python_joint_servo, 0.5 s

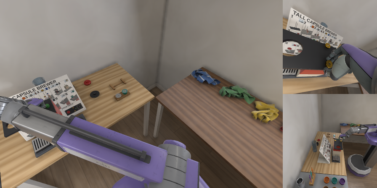R joints -39 99 131 -32 -81 61, 624 359 306, -1 0 -100, 93 -37 -1, 27, tips 15 27 121, 24 68 123, 6 69 124, -8 28 67, -17 30 58. Torso joints 717. Base. Camera 21 130 894, 55 -36 -75, -55 -84 0
arm.servo_j([-0.689, 1.721, 0.131, -0.558, -1.407, 1.070])
arm.gripper.move(0.027)
arm.move_thumb(0.015, 0.027, 0.121)
arm.move_index(0.024, 0.068, 0.123)
arm.move_middle(0.006, 0.069, 0.124)
arm.move_ring(-0.008, 0.028, 0.067)
arm.move_little(-0.017, 0.030, 0.058)
torso.move(0.717)
base.move(0.000, 0.000, 0.000)

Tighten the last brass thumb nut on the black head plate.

arm.servo_j([-0.511, 1.728, 0.093, 0.089, -1.088, -0.132])
arm.move_thumb(0.015, 0.026, 0.121)
arm.move_index(0.024, 0.069, 0.123)
arm.move_middle(0.006, 0.070, 0.123)
arm.move_ring(-0.008, 0.028, 0.070)
arm.move_little(-0.017, 0.031, 0.065)
